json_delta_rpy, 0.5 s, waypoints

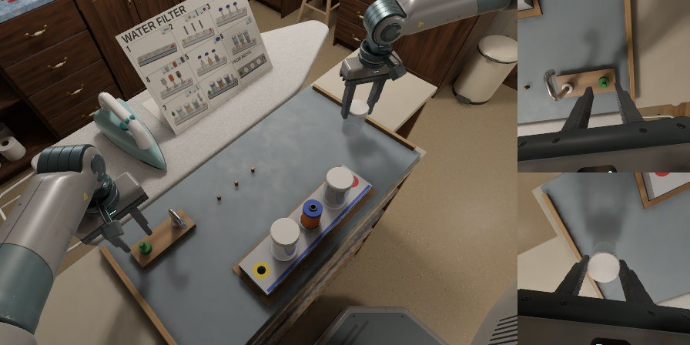R 574 -328 90, 0 0 -100, 54 84 0, 58. L 688 304 102, 0 0 -100, 0 100 0, 43. Base. Camera 303 285 738, 41 -37 -83, -70 -71 -3

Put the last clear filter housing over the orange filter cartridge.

{"right": {"position": {"x": -20.9, "y": 61.0, "z": 67.0}, "rotation": {"roll": 0.3, "pitch": 0.1, "yaw": 28.7}, "grip": 0.42}, "left": {"position": {"x": 0.0, "y": -0.1, "z": 0.1}}, "base": {"forward": 0.1, "left": -0.1, "turn_left": 0.0}}
